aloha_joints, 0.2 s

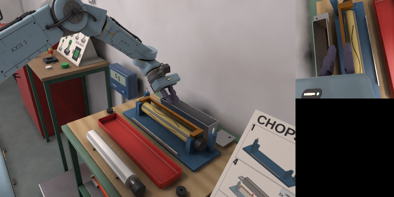R joints -23 65 -19 66 -58 80 -81, 697 4 140, 1 -78 -63, -100 0 -1, 20. Torso joints 579. Base. Camera 213 -495 533, 53 69 -49, 79 -61 1
[-0.396, 1.131, -0.331, 1.155, -1.015, 1.391, -1.412, 0.28, 0.579, 0.000, 0.000, 0.000]

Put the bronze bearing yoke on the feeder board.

[-0.394, 1.135, -0.329, 1.148, -1.012, 1.403, -1.422, 0.28, 0.579, 0.000, 0.000, 0.000]
